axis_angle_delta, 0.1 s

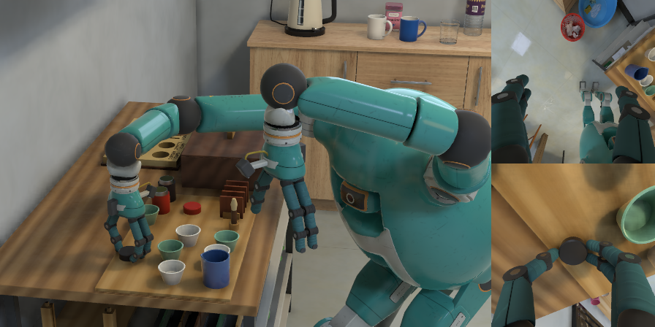R 629 -182 25, 1 0 -100, -34 94 0, 40, tips 0 -30 145, 12 27 147, -12 26 147. L 547 275 273, 0 0 -100, 0 -100 0, 126, tips 0 75 145, 12 -74 147, -12 -74 147. Base. Camera 1206 1230 876, -48 -78 -39, -85 53 0

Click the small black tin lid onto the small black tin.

right position: 0.0 0.0 0.1; gripper: 2.4; thumb: 0.0 -0.1 0.0; index: 0.0 -0.6 0.0; middle: 0.0 -0.1 0.0
base: 0.0 0.0 0.0
